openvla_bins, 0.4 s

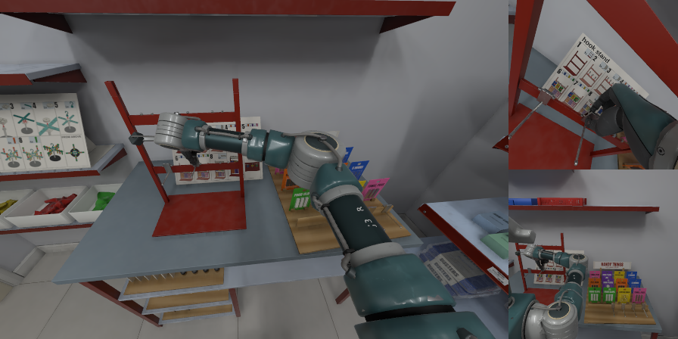R -214 -36 607, -1 66 76, -10 -75 65, 2, tips 15 35 125, 16 60 125, 7 45 63, -10 43 56, -22 41 51. Base. Camera 571, 0 -78 -63

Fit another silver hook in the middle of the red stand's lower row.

129 134 132 128 128 128 0 128 128 128 128 128 128 128 128 128 128 128 128 128 128 128 128 128 128
